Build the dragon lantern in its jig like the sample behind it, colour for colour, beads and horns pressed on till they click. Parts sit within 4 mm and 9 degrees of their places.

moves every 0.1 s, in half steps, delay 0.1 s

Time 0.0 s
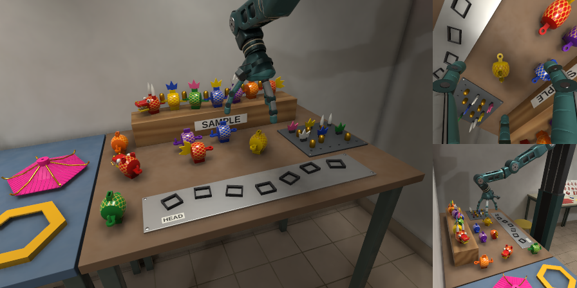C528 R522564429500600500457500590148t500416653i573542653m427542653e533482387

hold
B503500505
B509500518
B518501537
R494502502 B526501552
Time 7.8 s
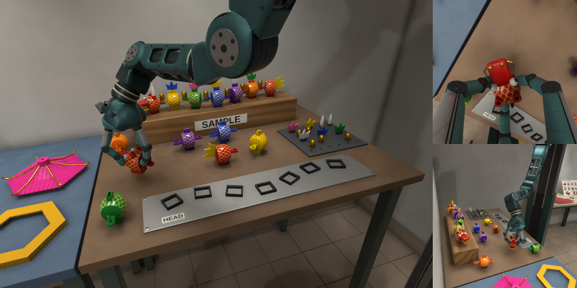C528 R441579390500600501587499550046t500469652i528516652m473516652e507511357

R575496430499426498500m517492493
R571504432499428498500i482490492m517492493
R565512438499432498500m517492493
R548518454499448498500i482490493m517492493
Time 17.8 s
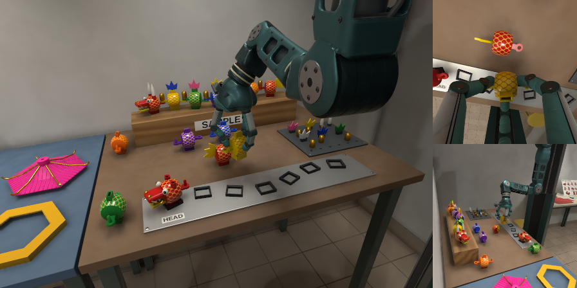C528 R504573394504600500600496498044t500471653i528516653m473515652e536519331

R410522423500542506500
R432528440500532506500
R456528462502522504500
R478518483501512502500
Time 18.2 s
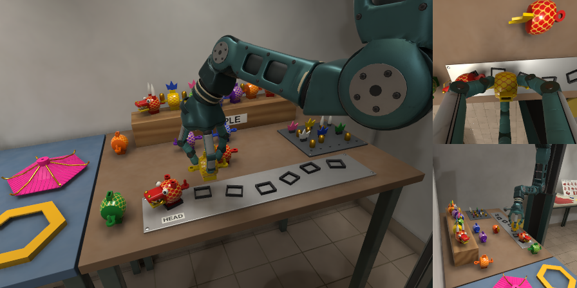C528 R485578377501600500594499467044t500471653i528516653m473515652e546518323

hold
R500502500
hold
hold
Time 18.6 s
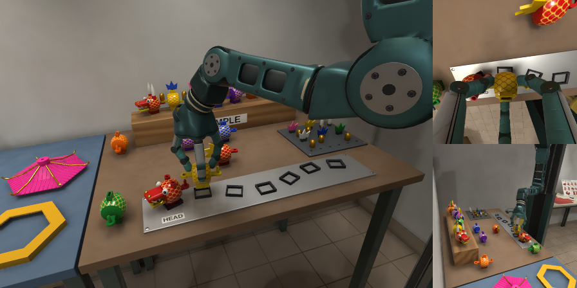C528 R483579376500600500593500464044t500471653i528516653m473515652e546518323

Ri488492495m510495496
hold
hold
R498506501499504498500i488492496m510495497
R497514503499506498500i488492496m510495497
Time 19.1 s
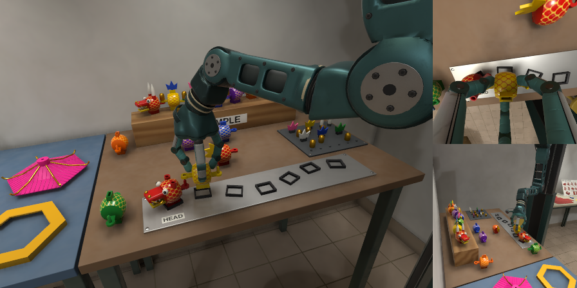C528 R483579376500600500593500464044t500471653i528516653m473515652e546518323

R497520503i488492496m510495497
R500524500i488492495m510495496
R499522498i488491495m510495496
R500520500i488491495m510495496
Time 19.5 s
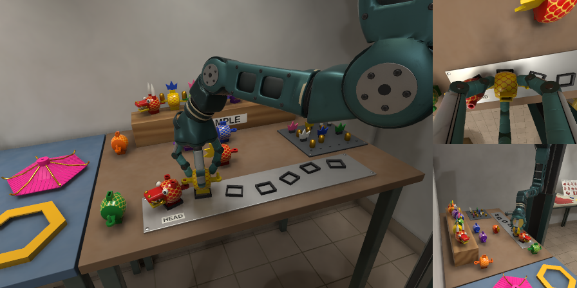C528 R483584376501600500592499462044t500471653i528516653m473515652e545518324

R500512500i489492496m510495497
R500504500i489492496m510495497
Ri489492496m510495497
Ri489491496m510495497
Rt500507498i491494497m508496498
Rt500502499i497498499m503499499
Rt500499500i501500500m499500500
Rt500499500m499501500
Rt500498500i501501500m498501500
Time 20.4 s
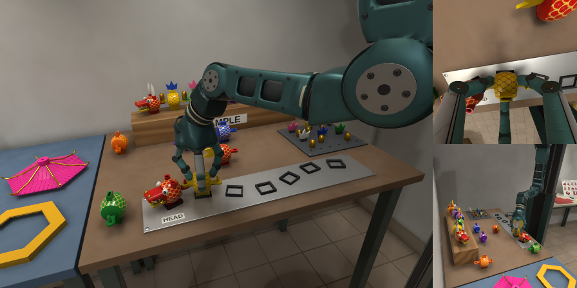C528 R483586376501600500592499462046t500470653i529516653m473516652e545518324

Rt500498500i502501500m498501500
Rt500493500i505503500m495503500
Rt500492500i506503500m495503500
Rt500494500i503502500m497502500
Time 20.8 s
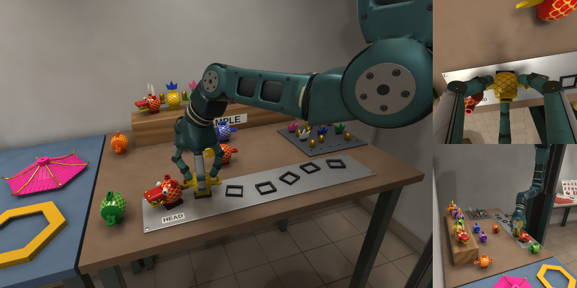C528 R483586376501600500592499462052t500467653i531518653m470517652e545518324

hold
hold
hold
R500480500t500498500i501501500m497502501
R498460501
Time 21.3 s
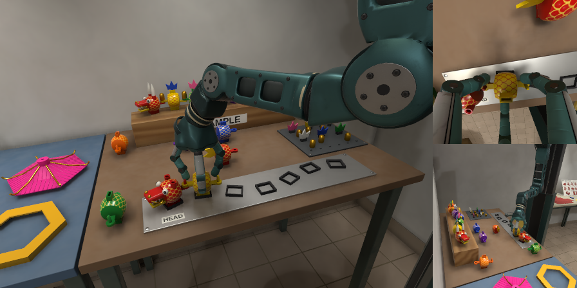C528 R483586376501600500592499462061t500461653i534520653m467519652e545518324

R489452500501496497500m498501500
R475454497500492494500
R442454491498482490500
R411458485499474487500
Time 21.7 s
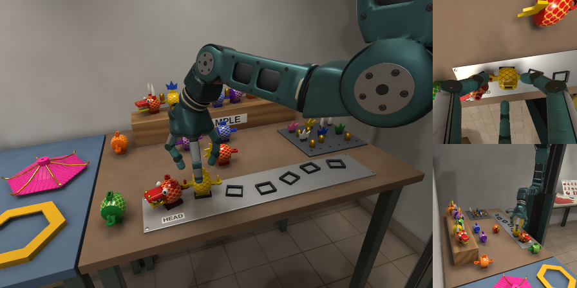C528 R480577376503600500593497464065t500459653i535520653m465520653e544518326

R389470477498470484500
R380484467497468482500
R379496459497468482500
R383504453497470482500
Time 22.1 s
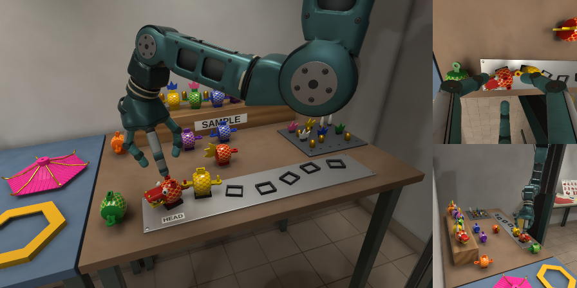C528 R459570371515599501598486485065t500459653i535520653m465520652e526518339

R391514450497470482500
R399522451497468482500
R424524462498474484500
R450522473497482488500
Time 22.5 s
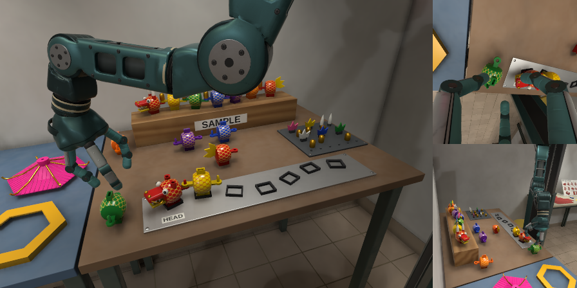C528 R435573361529596504595471508065t500459653i535520653m465520652e500511344

R479514485498490494500
hold
hold
hold
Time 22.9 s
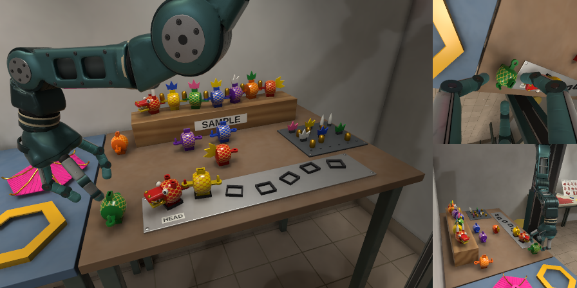C528 R429576357534594506592465517065t500459653i535520653m465520652e489505344

hold
hold
hold
hold
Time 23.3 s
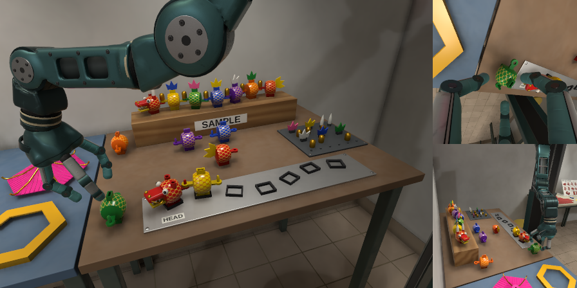C528 R429576357534594506592466517065t500459653i535520653m465520652e490506344

hold
hold
R510518502
R517536504500502500500
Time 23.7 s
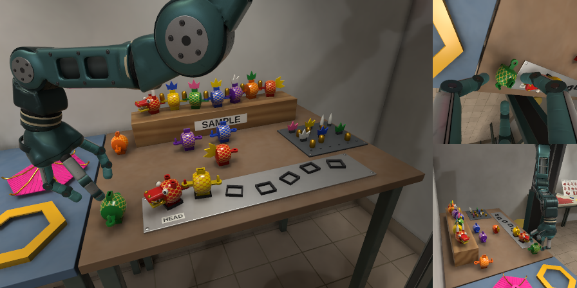C528 R429576357534594506592466517065t500459653i535520653m465520652e490506344

R519544503
R517542504
R514536503
R510526502
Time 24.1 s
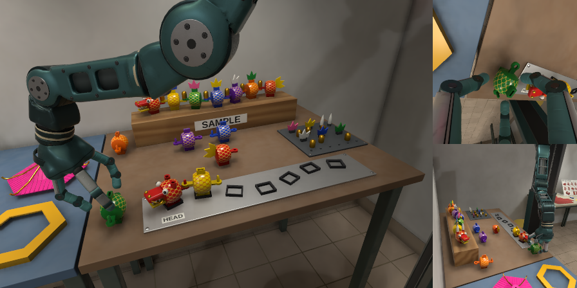C528 R433584358534594506593466516065t500459653i535520653m465520652e492507344

hold
R502504499
hold
R500500500
Rt500503500i497498500m502499500
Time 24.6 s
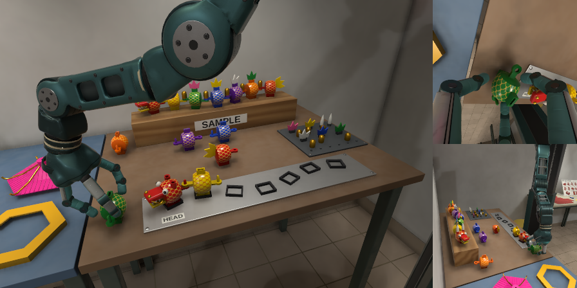C528 R434588358534594506593466516065t500459653i535520653m465520652e492507344

Rt500506500i495497500m504498500
hold
Rt500506500i495497500m504498500
Rt500506500i495497500m504498500
Rt500506500i495497500m504498500
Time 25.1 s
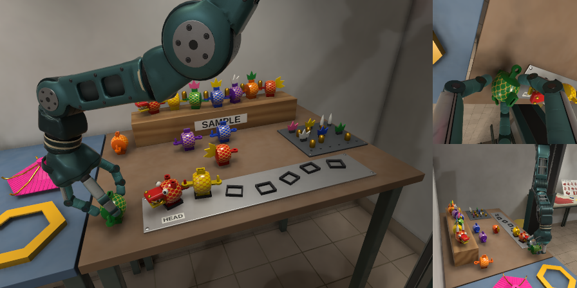C528 R434588358534594506593466516054t500465653i530518653m468518652e492507344

Rt500506500i495497500m504498500
Rt500503500i498499500m504498500
Rt500503499i496497498m504498499
Rt500506497i491495496m508495497
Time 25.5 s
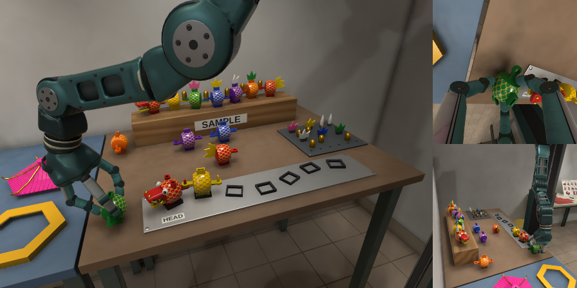C528 R434587358534594506593466516046t500470653i527516653m471517653e492507344

Rt500510496i487493495m512493496
hold
Ri489494496
Rt500508497m511494496
hold
R500496500i489494496
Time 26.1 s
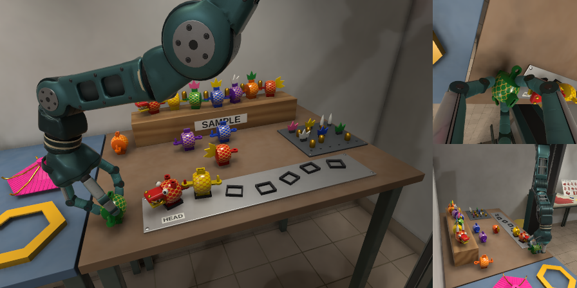C528 R434588358534594506593466516044t500471652i526515652m472516652e492507344

R500480500
R502462499500498500500
R514444498500486500500
R534432499500472500500
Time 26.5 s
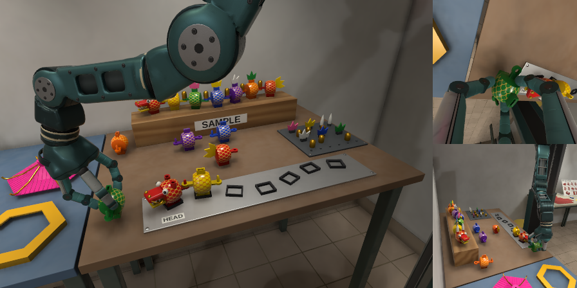C528 R434582358533594506592466518044t500471652i526515652m472516652e494508344

R560426499499462498500
R581426503499454498500
R602442510499450498500
R615464517501450497500
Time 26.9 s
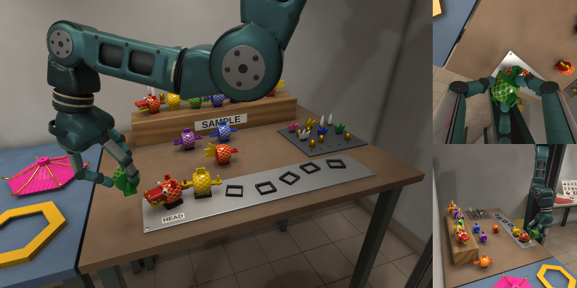C528 R448567359529594516583467544044t500471652i526515652m472516652e507514342

R621482521500452496500
R622490523500454496500
R623498525500454496500
R624508527502454495500
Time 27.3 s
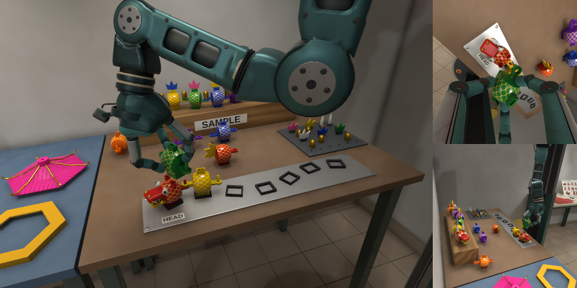C528 R473562364523594526563466570044t500471652i526515652m472516652e527519337

R620522528502452495500
R613536531500450496500
R589552532499452498500
R562562530499454498500
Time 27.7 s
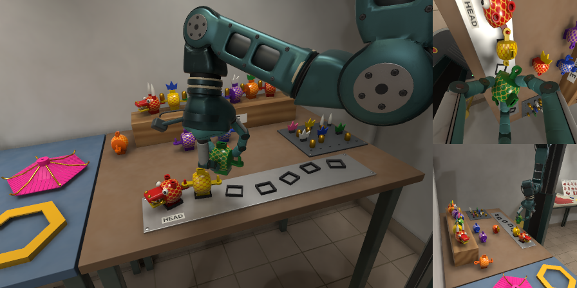C528 R498568370514594533534465587044t500471652i526515652m472516652e545518327

R530560525498462501500
R505548517499474503500
R496526510
R498508505500496500500
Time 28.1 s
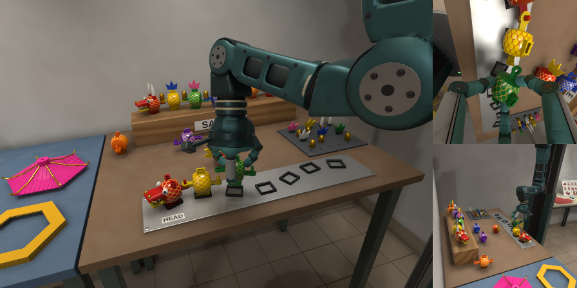C528 R503579375504594534513466593044t500471652i526515652m472516652e546517322

hold
R502500499
hold
Ri489495496m512494496
Ri489495496
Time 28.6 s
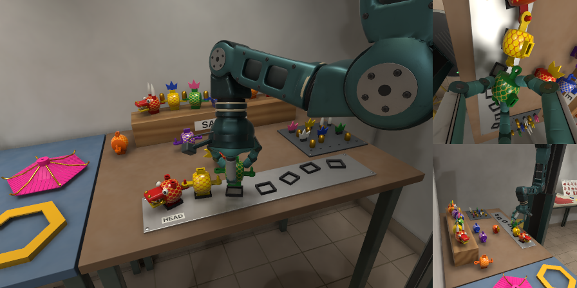C528 R502580375504594534512466593044t500471652i526515652m472516652e545518322

Ri488495496
Ri488495496
Ri488495496
R499502498i488495496
R499510498501500497500i488495496
R499520498i488495496m512494495
R498522501502500499500i488495496
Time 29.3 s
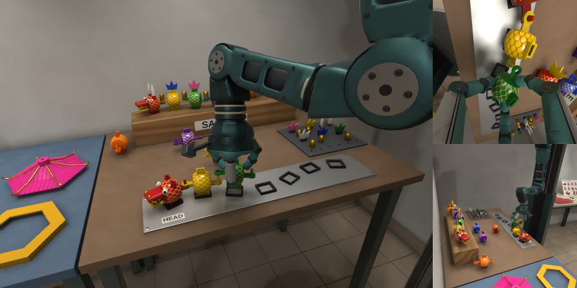C528 R502581375505594534511465593044t500471652i526515652m472516652e545518322

R498522501i488495496
R500520500t500508498i488495496m512494496
R500518500i488495496m512494496
Ri488495496m512494496
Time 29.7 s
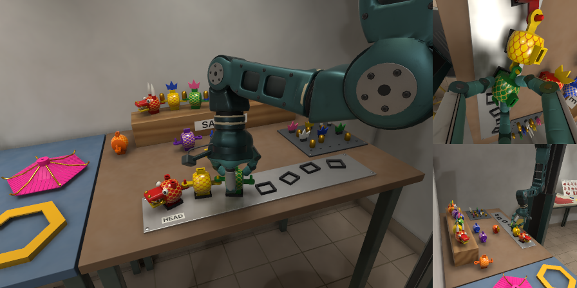C528 R502586375505594535511465593044t500471652i526515652m472516652e545518323

Ri488495496m512494496
R499502498i488495496m512494496
Ri488495496m512494496
Rt500506498i491497497m509495497
R500502500t500502499i497499499m503498499
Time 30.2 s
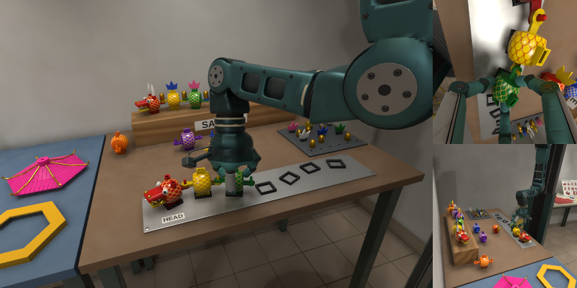C528 R502586375505594535511465593044t500471652i526515652m472516652e545518323

Rt500499500i501500500m499500500
Rt500498500i501501500
Rt500498500i501501500m499501500
Rt500497500i502501500m498501500
Rt500493500i505503500m495503500
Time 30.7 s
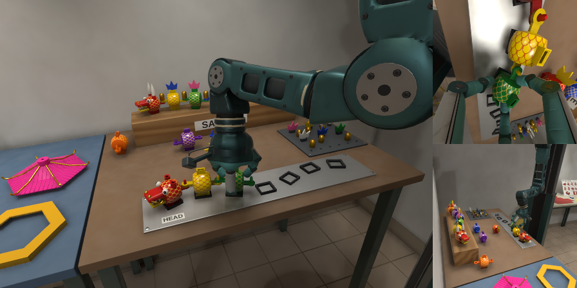C528 R502587375505594535511465593048t500470652i528516652m470517652e545518323

Rt500493500i506503500m494503500
Rm496502500
Rm500500501
Rt500499500m502499500
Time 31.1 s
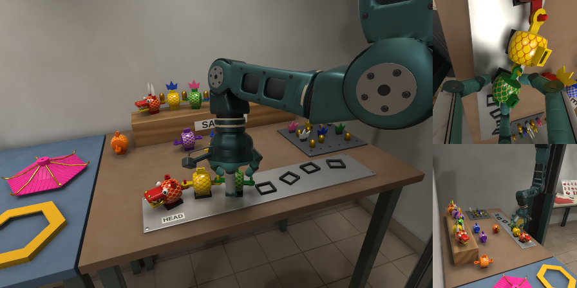C528 R502587375505594535511465593061t500462652i533519652m465520652e545518323

hold
hold
R500482494t500497500i502501500m498501500
R497464488502498499500
R496446486506488500500
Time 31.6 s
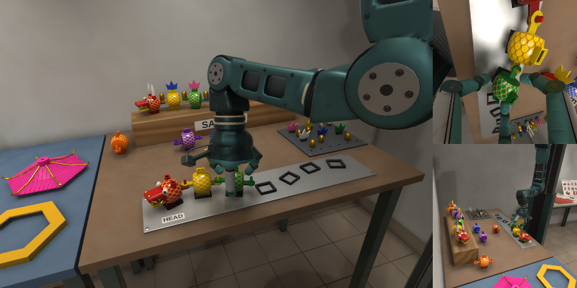C528 R502584374505594535511465593063t500460652i535520653m466520652e546518323

R498436494512476502500
R496432517519464503500
R497440545525456503500
R497460577524452496500
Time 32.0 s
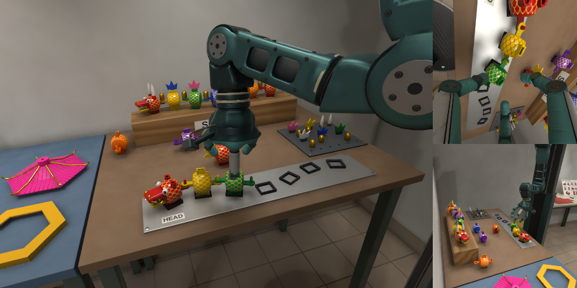C528 R501570376495589545493455589065t500459652i535520652m464521652e550517320

R498480598524448490500
R495500613517448484500
R495514619508448477500
R495520623502448473500
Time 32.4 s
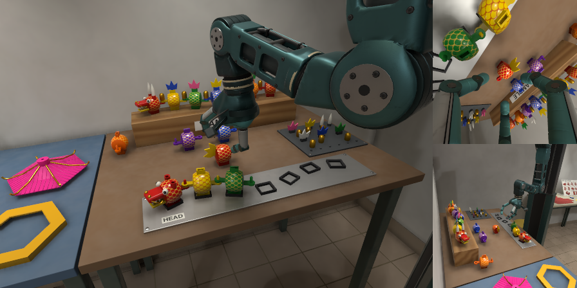C528 R500567397483583553458445572066t500459652i536521652m464521652e542518324

R495522623497448471500
R497522623495448467500
R497520623494448466500
R496518616493448466500
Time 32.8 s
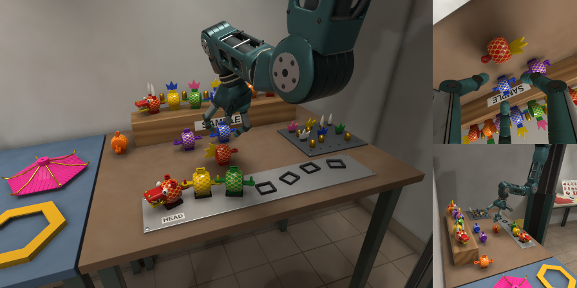C528 R499572423482588543423460550066t500459652i536521652m464521652e529518346

R496516606493450466500
R498512579494460474500
R497506549495472483500
R498504520498486490500
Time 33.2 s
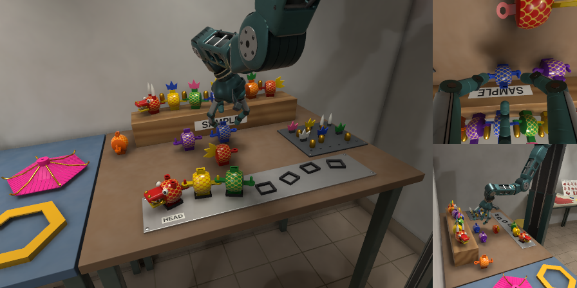C528 R499575443488594533405480523066t500459652i536521652m464521652e519511367

R498500505
hold
hold
hold
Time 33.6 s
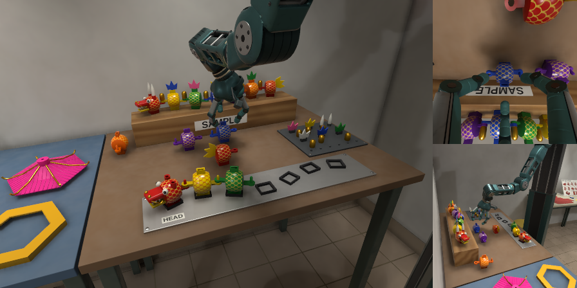C528 R499575444490594532403483519066t500459652i536521652m464521652e517509370

hold
hold
hold
R500518504
R498538510
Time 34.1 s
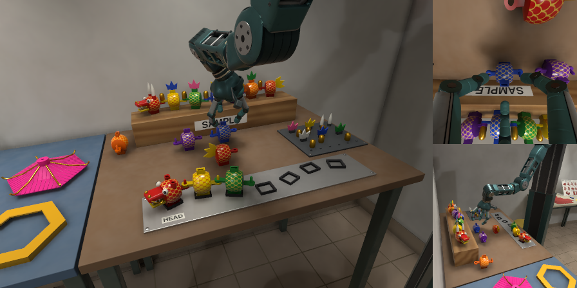C528 R499575444490594532403483519066t500459652i536521652m464521652e517509370

R495546515
R496544517
R497534514
R497522508
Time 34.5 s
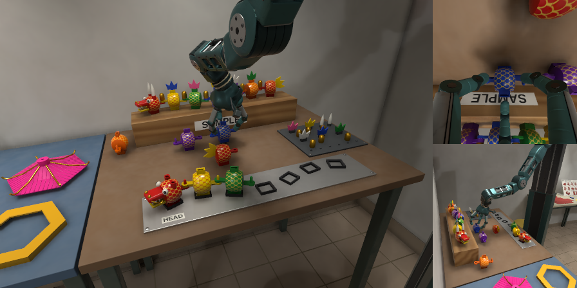C528 R498584447490594532403483519066t500459652i536521652m464521652e515506376

R499510503
hold
hold
hold
